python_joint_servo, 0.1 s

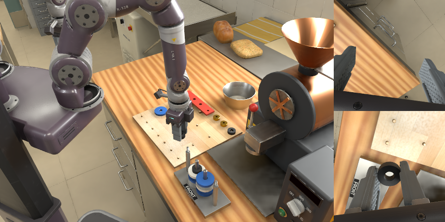R joints 52 27 41 108 3 4 39, 237 -414 143, 0 1 -100, 100 -7 0, 32. L joints -18 4 24 120 0 32 18, 335 100 315, 0 0 -100, 0 100 0, 94. Torso joints 930. Base. Camera -426 -744 847, 68 38 -63, 44 -89 -7
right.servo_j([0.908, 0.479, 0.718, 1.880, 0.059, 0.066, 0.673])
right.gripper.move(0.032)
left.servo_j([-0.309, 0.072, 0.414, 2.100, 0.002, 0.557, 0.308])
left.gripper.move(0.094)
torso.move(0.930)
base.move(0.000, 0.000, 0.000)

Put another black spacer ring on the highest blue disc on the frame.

right.servo_j([1.047, 0.432, 0.695, 1.858, -0.019, 0.164, 0.751])
right.gripper.move(0.000)
left.servo_j([-0.311, 0.075, 0.417, 2.100, 0.000, 0.552, 0.311])
torso.move(0.932)
